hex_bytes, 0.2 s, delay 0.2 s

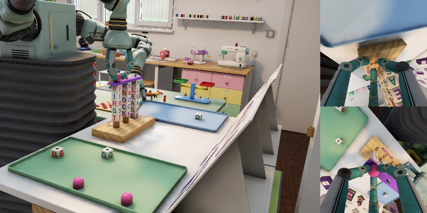R -136 178 966, 0 100 0, 20 0 98, 21, tips 0 -18 146, 16 9 146, -16 9 146. L -99 342 1130, 0 79 -62, 100 0 0, 22, tips 0 19 147, 16 -10 147, -16 -9 147. Base. Camera 395, 2 28 96, 100 -5 0

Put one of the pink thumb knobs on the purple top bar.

7FC8097F48107EFD1EF50800800800800800800800800800800800800800800800D4E800800800800800800800800800800800800
